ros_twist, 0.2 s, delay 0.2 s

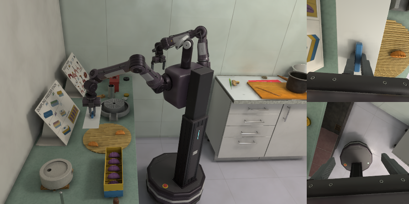R 438 -62 244, 0 0 -100, 0 -100 0, 110. L 207 654 150, 0 0 -100, -50 -86 0, 13. Base. Camera -1107 1190 1055, 68 -54 -50, -59 -80 6

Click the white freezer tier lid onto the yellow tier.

right_twist: {linear: {x: 0.000, y: 0.000, z: 0.000}, angular: {x: 0.00, y: 0.00, z: 0.00}}
right_gripper: {position: 0.110}
left_twist: {linear: {x: -0.269, y: 0.087, z: 0.006}, angular: {x: 0.00, y: 0.00, z: 0.00}}
left_gripper: {position: 0.009}
cmd_vel: {linear: {x: 0.000, y: 0.000}, angular: {z: 0.00}}
